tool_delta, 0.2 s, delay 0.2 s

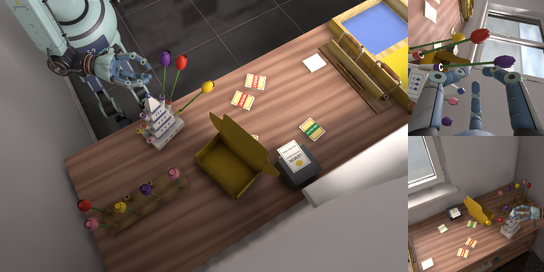R -201 695 468, 98 12 -15, 6 -93 -35, 27, tips 0 -22 146, 19 11 147, -18 10 146. Base. Camera 1007, -3 93 36, 100 3 0

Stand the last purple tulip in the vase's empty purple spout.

R433478462493490505499t500500500i500500500m500500500
